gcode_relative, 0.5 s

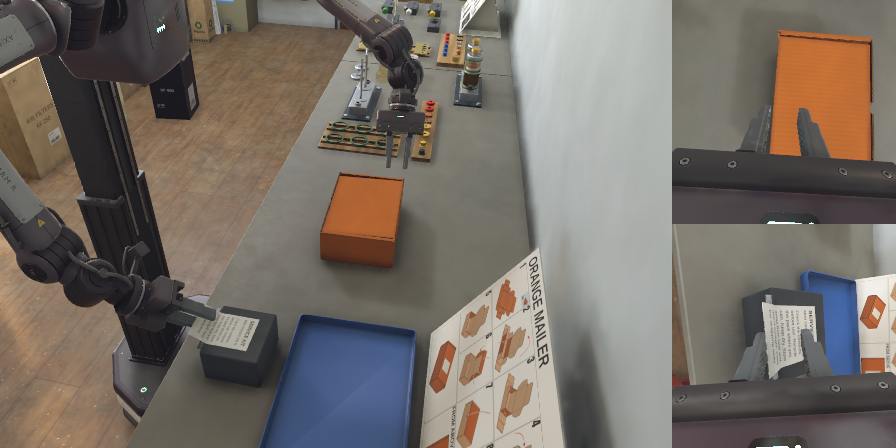R 334 -458 103, 66 36 -66, 71 -2 70, 35. L 642 23 182, 2 -57 -82, -100 0 -3, 28. Base. Camera 688 -1071 851, -13 77 -62, 98 18 1

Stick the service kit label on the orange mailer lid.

T1 G91 G1 X-0.2 Y0.1 Z0.3 A0.0 B0.0 C0.0 S0.0
T2 G91 G1 X0.1 Y-0.2 Z-0.1
